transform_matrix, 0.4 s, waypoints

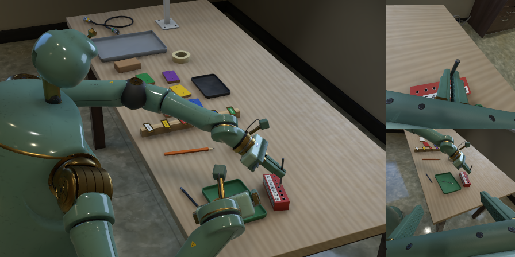R 394 -393 279, 53 69 -50, 85 -39 35, 110. L 723 -158 93, 59 -57 -58, -68 -73 2, 5. Camera -163 -1235 1107, 41 74 -53, 88 -48 1
right matrix: -0.049 0.849 0.526 0.394 0.607 -0.393 0.691 -0.393 0.793 0.353 -0.496 0.279; gripper: 0.110
left matrix: 0.433 -0.684 0.587 0.723 -0.385 -0.729 -0.565 -0.158 0.815 0.018 -0.579 0.093; gripper: 0.005

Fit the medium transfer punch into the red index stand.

left matrix: 0.440 -0.684 0.582 0.727 -0.393 -0.730 -0.560 -0.149 0.807 0.018 -0.590 0.089; gripper: 0.000
